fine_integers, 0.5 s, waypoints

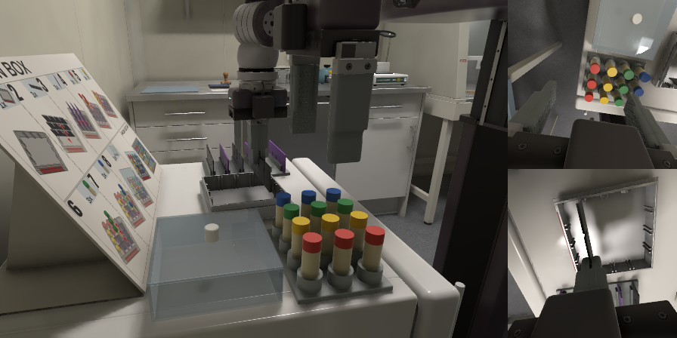R 455 27 87, -1 -1 -100, 100 6 -1, 1. L 449 299 196, 0 0 -100, 0 -100 0, 94. Base. Camera 577 602 276, -18 -92 -34, -98 20 0
45537,2686,8737,21543,22859,-127,138,44948,29944,19579,31377,-16,-72,9400,0,0,0

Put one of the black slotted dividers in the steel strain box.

45516,2677,8172,21543,22862,-42,0,44934,29969,19573,31378,-14,-71,9400,-8,13,2
